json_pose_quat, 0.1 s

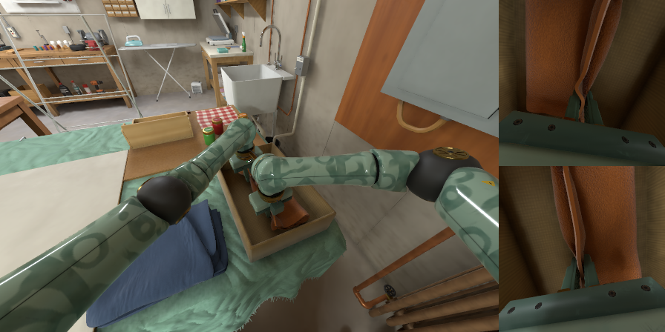R 491 -68 828, 15 -9 -98, 40 -91 14, 10. L 644 -3 827, 5 -13 -99, -39 91 -14, 10. Base. Head 0 42. Camera 183 0 1301, 74 0 -67, 0 -100 0
{"right": {"position": [0.491, -0.068, 0.828], "rotation": [0.059, 0.974, 0.210, 0.065], "gripper": 0.010}, "left": {"position": [0.644, -0.003, 0.827], "rotation": [0.012, -0.201, 0.977, -0.068], "gripper": 0.010}, "base": [0.000, 0.000, 0.000], "head": [-0.001, 0.732]}

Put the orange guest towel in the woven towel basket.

{"right": {"position": [0.491, -0.067, 0.827], "rotation": [0.055, 0.974, 0.209, 0.066], "gripper": 0.005}, "left": {"rotation": [0.012, -0.201, 0.977, -0.064], "gripper": 0.006}}
